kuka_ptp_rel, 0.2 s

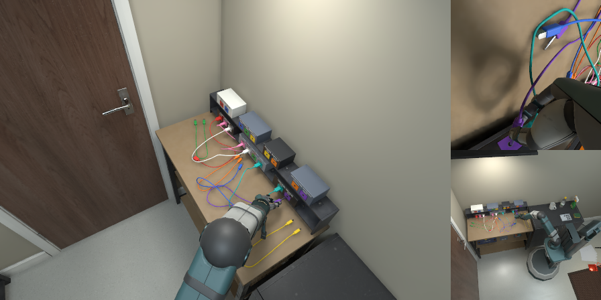R joints 60 49 99 -20 -102, 370 -605 63, -16 -91 -39, 87 7 -50, 1, tips 19 35 124, 19 58 125, 6 45 63. Torso joints 619. Base. Camera 61 -142 977, 54 -35 -76, -52 -85 3

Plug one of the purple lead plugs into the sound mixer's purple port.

PTP_REL {A1 0.07, A2 0.39, A3 -0.79, A4 0.32, A5 -0.34}
GRIP(0.2)
